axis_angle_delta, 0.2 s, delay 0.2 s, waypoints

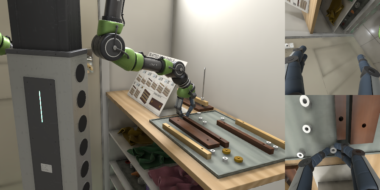R 309 -435 25, 0 0 -100, -65 76 0, 9, tips 0 -14 146, 12 12 147, -12 12 147. L 236 194 66, 76 -13 -64, -63 11 -77, 126, tips 0 75 145, 12 -74 147, -12 -74 147. Base. Camera -929 -583 475, 92 27 -28, 29 -96 2

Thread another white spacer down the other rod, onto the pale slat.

right position: 0.1 -0.2 0.9; rotation: 0.44 -0.59 -0.68 0.3; gripper: 0.0; thumb: 0.0 0.9 -0.4; index: 0.0 -0.7 -0.3; middle: 0.0 -0.7 -0.3
left position: 0.0 0.0 0.0; thumb: 0.0 0.0 0.0; index: 0.0 0.0 0.0; middle: 0.0 0.0 0.0
base: 0.0 0.0 0.0
